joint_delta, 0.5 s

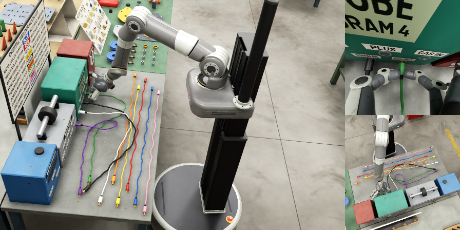R joints 22 68 -12 98 -23 -32 113, 656 -327 39, 59 -19 -79, -13 -98 14, 7, tips 0 -18 158, 30 126 156, 0 12 162, -30 123 158. Torso joints 922. Base. Camera 465 1417 1490, -13 -73 -67, -99 8 9

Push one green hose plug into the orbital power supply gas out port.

R493509489532578425479510t500497500m500506500r500501498
